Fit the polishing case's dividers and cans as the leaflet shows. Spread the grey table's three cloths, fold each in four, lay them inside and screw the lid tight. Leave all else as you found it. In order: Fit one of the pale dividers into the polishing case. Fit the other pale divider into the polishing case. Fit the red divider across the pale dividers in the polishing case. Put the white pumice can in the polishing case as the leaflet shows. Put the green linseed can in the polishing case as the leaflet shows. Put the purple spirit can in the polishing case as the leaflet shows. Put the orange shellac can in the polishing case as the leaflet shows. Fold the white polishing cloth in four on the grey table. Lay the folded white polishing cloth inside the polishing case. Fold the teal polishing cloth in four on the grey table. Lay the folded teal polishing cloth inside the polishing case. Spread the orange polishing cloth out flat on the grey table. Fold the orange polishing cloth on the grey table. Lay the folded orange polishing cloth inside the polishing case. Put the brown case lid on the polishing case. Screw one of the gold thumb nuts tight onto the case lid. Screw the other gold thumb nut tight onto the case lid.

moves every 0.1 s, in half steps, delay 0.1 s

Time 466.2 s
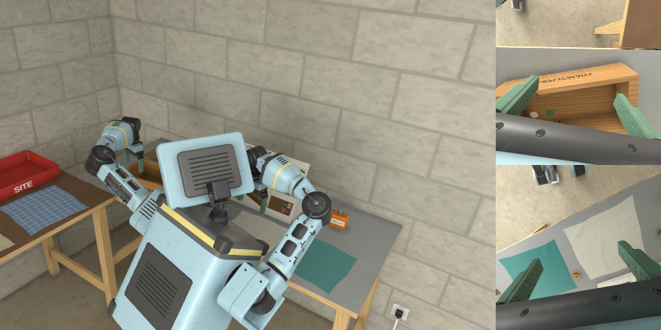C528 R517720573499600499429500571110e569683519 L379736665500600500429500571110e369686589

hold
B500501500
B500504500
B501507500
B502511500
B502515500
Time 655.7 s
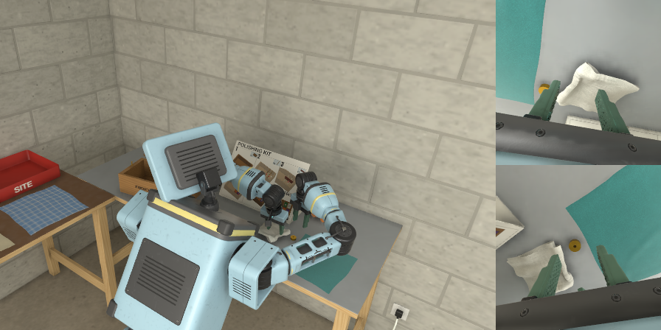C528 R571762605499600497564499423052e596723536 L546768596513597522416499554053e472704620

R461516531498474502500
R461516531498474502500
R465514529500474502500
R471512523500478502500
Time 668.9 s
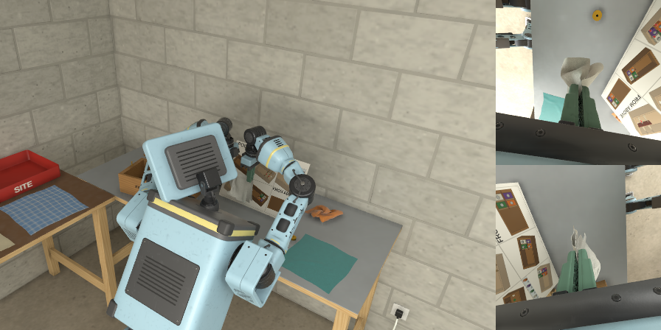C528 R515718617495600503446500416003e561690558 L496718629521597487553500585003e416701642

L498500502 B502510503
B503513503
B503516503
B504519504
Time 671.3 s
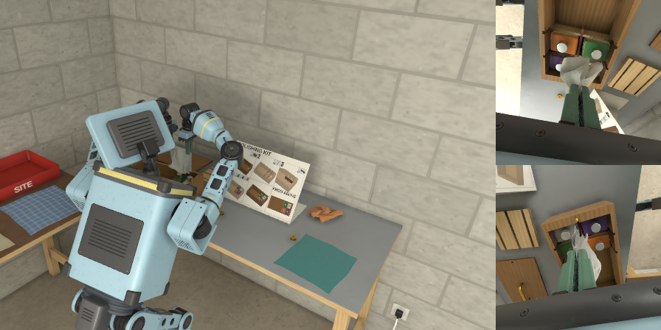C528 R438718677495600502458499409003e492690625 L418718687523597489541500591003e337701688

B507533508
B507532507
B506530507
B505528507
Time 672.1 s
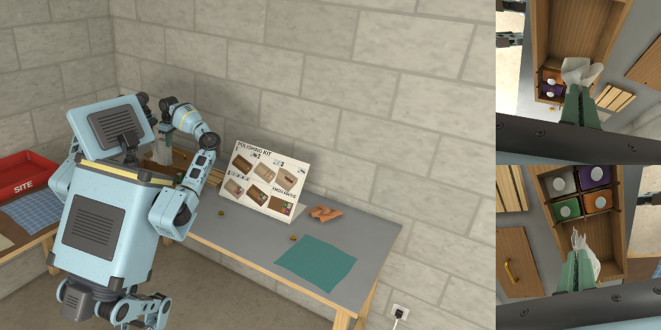C528 R413718694495600502462500408003e469690643 L393718702523597490538500593003e312701700

B503516504
B502513503
B502510502
B502506502
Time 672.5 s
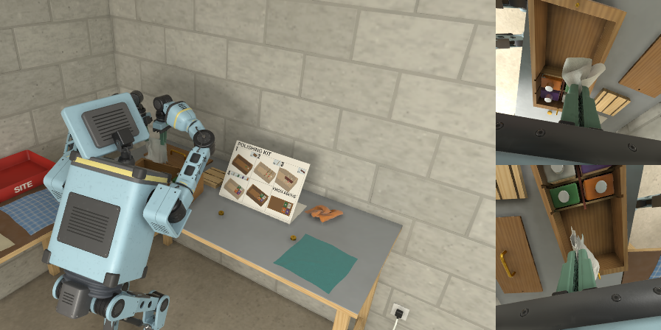C528 R406718697495600502463500407003e464690647 L386718706524597491537500593003e305701702

B501503501
hold
hold
hold
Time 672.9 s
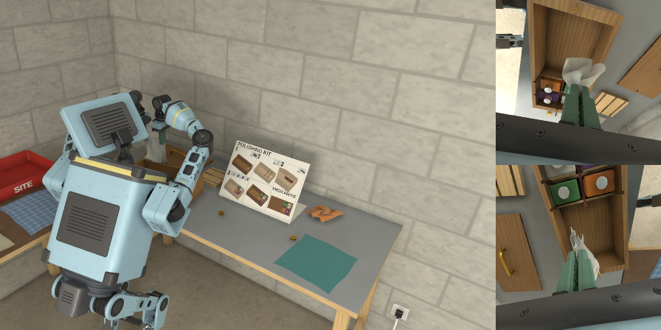C528 R406718698495600502463500407003e463690648 L386718706523597491536500593003e304701703

hold
hold
hold
hold
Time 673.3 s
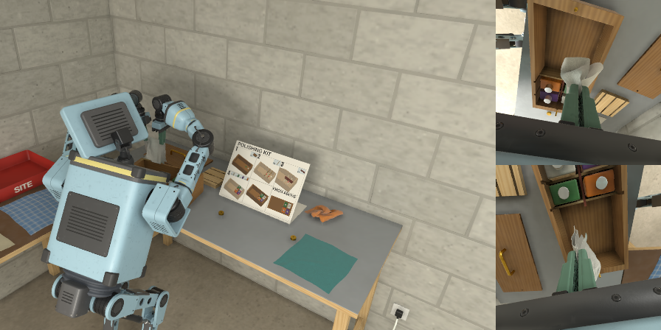C528 R406718698495600502463500407003e463690648 L386718706523597491536500593003e304701703

R500500500
hold
hold
hold
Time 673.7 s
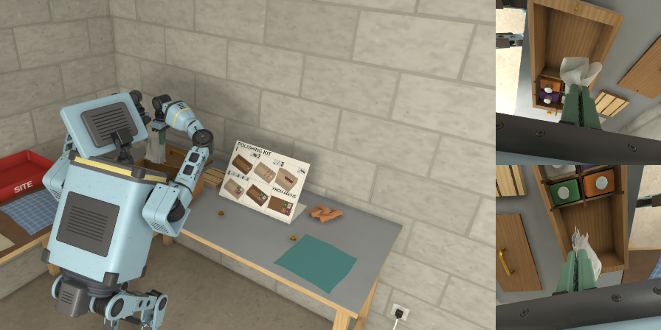C528 R406718698495600502463500407003e463690648 L386718706523597491536500593003e304701703

hold
L500500500
hold
hold
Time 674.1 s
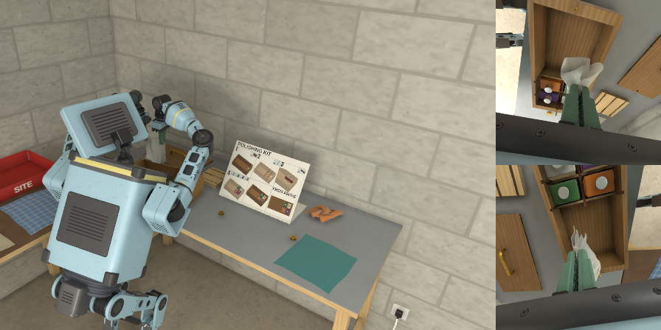C528 R406718698495600502463500407003e463690648 L386718706523597491536500593003e304701703

hold
hold
hold
hold
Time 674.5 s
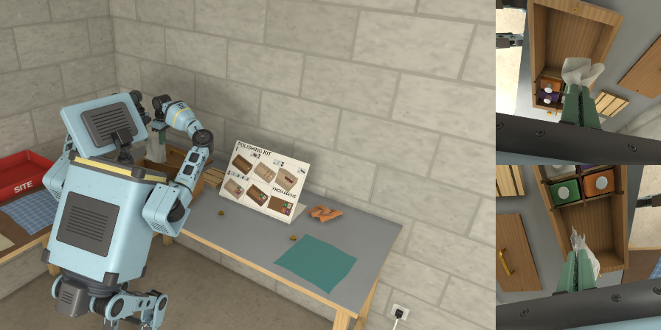C528 R406718698495600502463500407003e463690648 L386718706523597491536500593003e304701703

hold
hold
R498508500 L498508500
R496516500 L496516500
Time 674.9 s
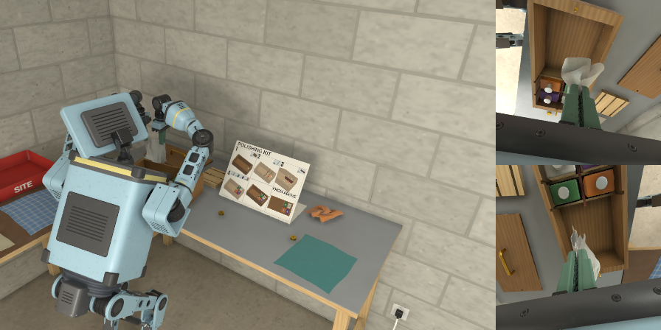C528 R405719698495600502463500407003e463690648 L385719706523597491537500593003e304701703

R494528500 L494528502
R492538500 L492538502
R490546500 L492546502500502500500
R490548500500502500500 L490548502
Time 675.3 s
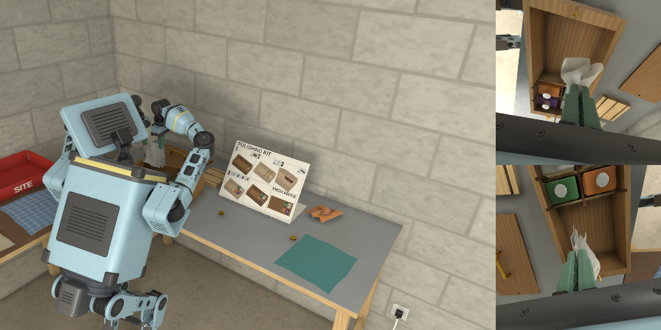C528 R404726698495600502463500407003e464694650 L384727706523597491537500593003e301706704

R490548500 L490548502
R490546500e506514504 L490548504498500500500e478522499
R492544502 L492546504
R494542504502500498500 L494544506
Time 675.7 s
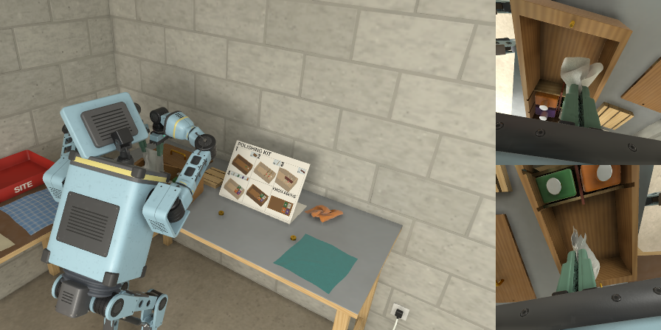C528 R402737698495600502462500408003e466698651 L382737707523597489538501593003e297711704

R498540508 L500540512
R504534514500500500500 L504534514500502500500
R508530518 L506530518
R508530518 L508530518
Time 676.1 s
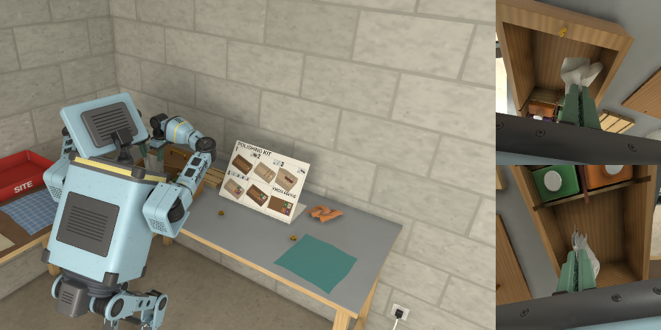C528 R402745701495600502462500408003e466702653 L383746710523597489538501592003e296715705

R508530516 L508528518
R506528516 L506528516
R504528510 L504528510
R502526502 L500526502
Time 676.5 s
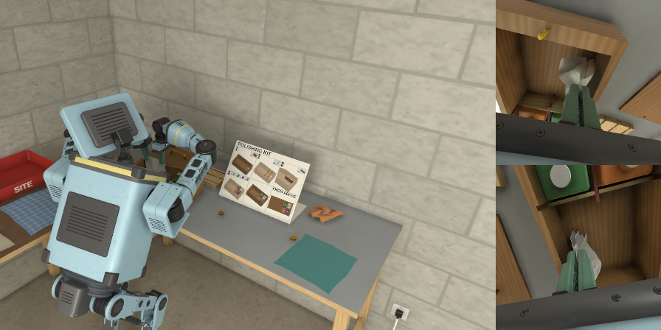C528 R403751704495600502462500408003e466706654 L384752713524597489538501592003e297719706

R498522494e506504498 L496524494e490502500
R494522488 L494520488e484500496
R494520484 L494518484e486508498
R494520482 L492520484
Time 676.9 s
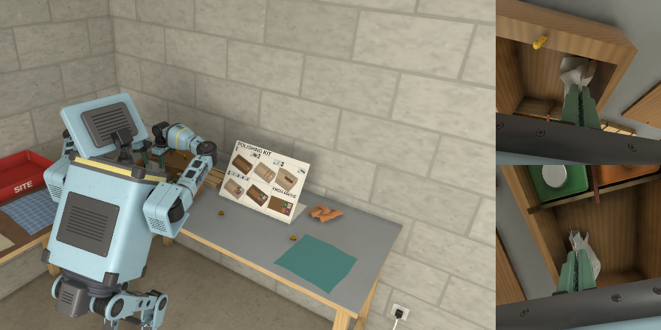C528 R402756701495600502462500408003e467707654 L383756711524597489538501592003e295720705

R494520482 L492520484
R492518482 L492518482
R492516482 L492518482
R492518482 L493518480
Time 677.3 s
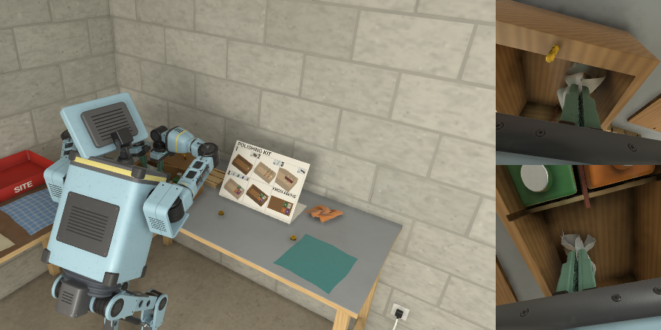C528 R401760697495600503462501408003e469709654 L381761707524597489538501592003e292722705

R492518482 L492518482
R492518482 L492516482
R492518482 L492516482
R493518480 L492518482
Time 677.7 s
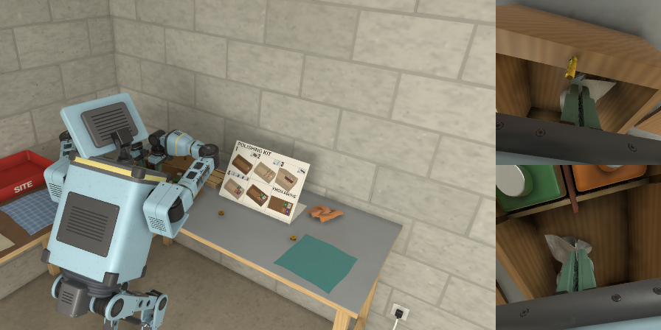C528 R399765693495600502462500408003e470711654 L379765702524597489538501592003e290724704

R494518482 L492518482
R494516482 L492516482
R492516482 L492516484
R492516482e498496500 L492516484
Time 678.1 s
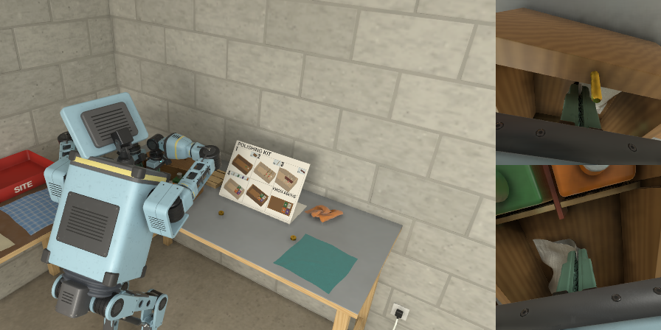C528 R397768689495600502462500408003e470712654 L378769698524597489538501592003e288726704

R492516482e500498500 L494516482
R494514484 L494516482
R494516484 L492516482
R492516482 L492516484
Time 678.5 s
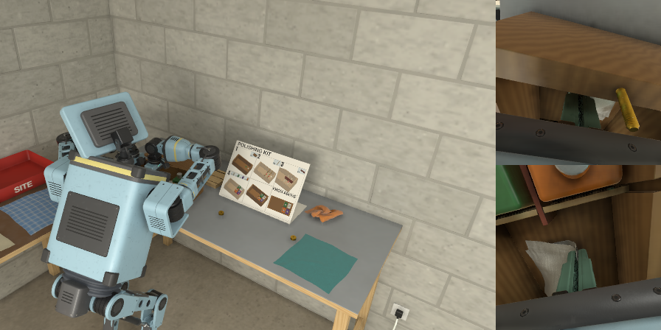C528 R396771685495600502462500408003e470713654 L376772695524597489538501592003e286727703

R492516482 L492514484
R494514486 L494512484
R496510488 L496510488
R496506492 L496506494
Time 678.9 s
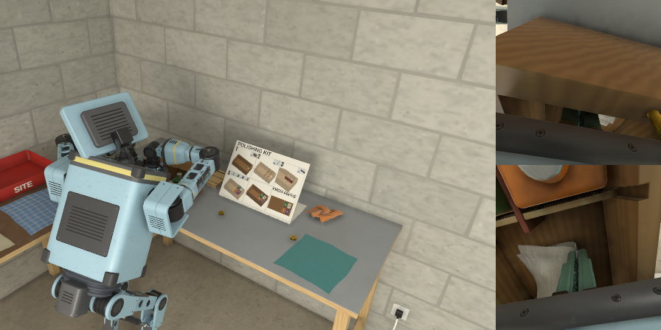C528 R395774682495600502462500408003e470714655 L375775691524597489538501592003e285729702

hold
hold
L500500500
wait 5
L498500500
hold
hold
